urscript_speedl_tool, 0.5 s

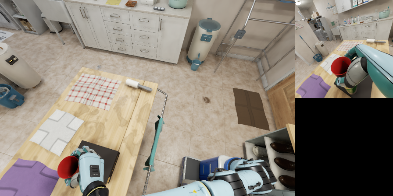R -283 546 26, -76 65 1, 1 0 100, 61, tips 17 15 148, 25 94 149, 5 93 149, -15 87 145, -33 90 130. Camera 817, 1 85 52, 100 -1 0

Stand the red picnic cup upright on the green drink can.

speedl(in_tool([-0.011, -0.001, 0.011, 0.00, 0.00, 0.00]), a=5)
rq_move(151)
set_thumb([0.002, 0.002, 0.000])
set_index([0.000, 0.000, 0.000])
set_middle([0.000, 0.000, 0.000])
set_ring([0.000, 0.000, 0.000])
set_little([0.000, 0.000, 0.000])
